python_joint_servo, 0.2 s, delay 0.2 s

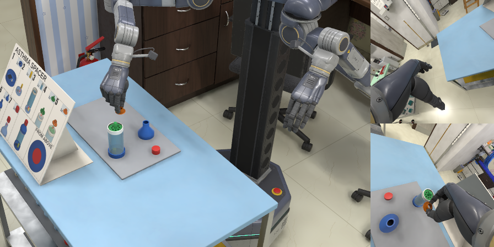R joints 41 88 -87 87 70 -60 30, 592 -137 160, 0 0 -100, 94 34 0, 6, tips 15 32 124, 16 60 126, 7 44 64, -10 41 57, -22 41 51. L joints 87 75 -49 112 79 -98 14, 394 394 275, 0 0 -100, -100 0 0, 96, tips 15 12 123, 21 -106 124, 4 -106 125, -13 -107 122, -28 -104 102. Torso joints 546. Base. Camera 1625 888 1251, -63 -46 -62, -61 79 4
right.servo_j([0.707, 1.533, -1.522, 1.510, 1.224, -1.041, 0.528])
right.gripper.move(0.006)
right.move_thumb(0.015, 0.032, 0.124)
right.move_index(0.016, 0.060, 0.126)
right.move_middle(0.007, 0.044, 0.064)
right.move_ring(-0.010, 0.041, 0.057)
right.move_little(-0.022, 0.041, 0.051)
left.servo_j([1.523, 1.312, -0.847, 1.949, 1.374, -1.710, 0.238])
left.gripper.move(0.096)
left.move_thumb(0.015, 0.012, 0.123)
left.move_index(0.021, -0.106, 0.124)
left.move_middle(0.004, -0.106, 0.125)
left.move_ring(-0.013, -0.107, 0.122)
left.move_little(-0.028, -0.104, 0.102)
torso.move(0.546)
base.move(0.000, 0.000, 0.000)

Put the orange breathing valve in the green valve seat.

right.servo_j([0.550, 1.526, -1.488, 1.254, 1.317, -1.010, 0.316])
right.gripper.move(0.000)
right.move_thumb(0.017, 0.042, 0.121)
right.move_index(0.017, 0.050, 0.122)
right.move_middle(0.007, 0.045, 0.063)
right.move_ring(-0.011, 0.042, 0.056)
right.move_little(-0.021, 0.041, 0.051)
left.servo_j([1.534, 1.283, -0.867, 1.966, 1.353, -1.697, 0.230])
torso.move(0.556)
